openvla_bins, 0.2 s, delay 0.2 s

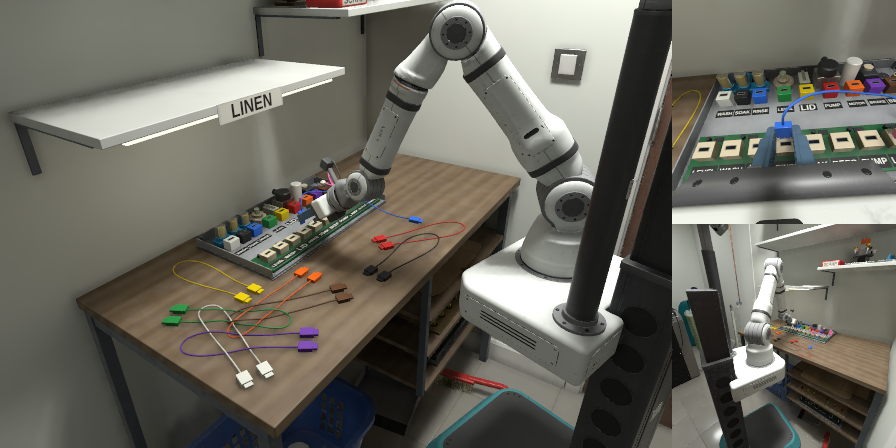R -78 -25 1256, -65 28 71, 59 -40 70, 21. Base. Camera 651, -4 -88 -47

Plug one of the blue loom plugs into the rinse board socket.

128 130 129 128 128 128 0 128 128 128
